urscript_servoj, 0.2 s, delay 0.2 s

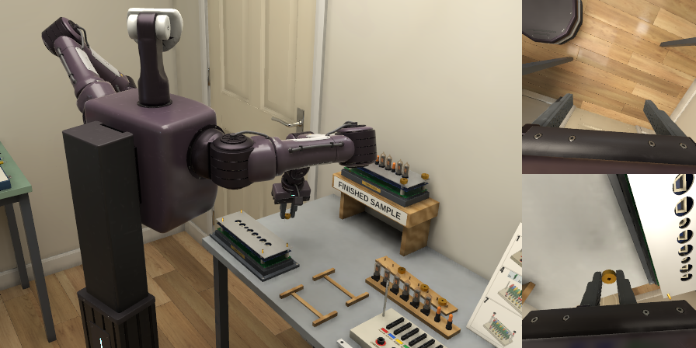R joints 90 33 -110 100 -53 -7 101, 503 -61 904, 19 24 -95, -80 60 0, 22. L joints -11 127 -28 111 -40 22 115, 344 508 966, 0 0 -100, 0 100 0, 110. Torso joints 775. Base. Camera -716 -944 1741, 70 57 -42, 63 -77 1
servoj([1.5789, 0.5842, -1.9149, 1.7450, -0.9259, -0.1218, 1.7673]) # right
rq_move(205) # right
servoj([-0.1996, 2.2234, -0.4913, 1.9307, -0.6898, 0.3759, 2.0035]) # left
rq_move(0) # left
set_torso([0.775])
set_base([0.000, 0.000, 0.0000])

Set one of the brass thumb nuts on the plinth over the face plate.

servoj([1.5639, 0.3188, -1.8434, 1.6750, -1.0081, -0.1650, 1.9660]) # right
rq_move(230) # right
servoj([-0.1965, 2.2253, -0.4921, 1.9328, -0.6906, 0.3771, 2.0045]) # left
set_base([0.000, 0.000, 0.0002])
